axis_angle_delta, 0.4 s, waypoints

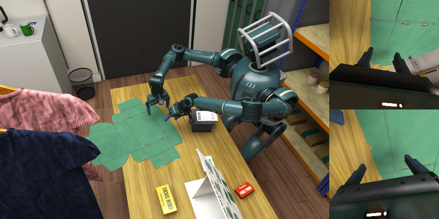R 540 -190 871, -1 0 -100, 100 2 -1, 110. L 515 -78 887, 32 -42 -85, 94 2 35, 60. Base. Camera 960 755 1884, -31 -64 -70, -89 45 -2

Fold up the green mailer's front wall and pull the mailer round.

right position: 0.1 0.1 -0.3; rotation: 0.02 -0.53 0.85 0.3
left position: -0.1 -0.2 -0.3; rotation: -0.20 -0.23 0.95 0.5
base: 0.0 0.0 0.0
